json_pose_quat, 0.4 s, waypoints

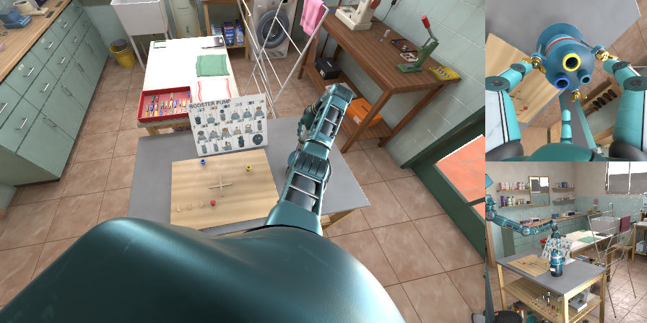R 642 84 295, -13 -17 -98, -55 -81 21, 126, tips 0 -68 154, 63 36 152, -63 37 153. Base. Head 34 57. Camera 86 39 899, 45 31 -84, 56 -83 0
{"arm": {"position": [0.642, 0.084, 0.295], "rotation": [0.101, 0.950, -0.294, -0.035], "gripper": 0.126, "thumb": [0.000, -0.068, 0.154], "index": [0.063, 0.036, 0.152], "middle": [-0.063, 0.037, 0.153]}, "base": [0.000, 0.000, 0.000], "head": [0.600, 0.999]}

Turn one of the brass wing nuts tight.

{"arm": {"position": [0.654, 0.059, 0.295], "rotation": [0.098, 0.950, -0.294, -0.033], "gripper": 0.133, "thumb": [0.000, -0.078, 0.152], "index": [0.064, 0.037, 0.153], "middle": [-0.064, 0.037, 0.152]}, "head": [0.595, 0.999]}
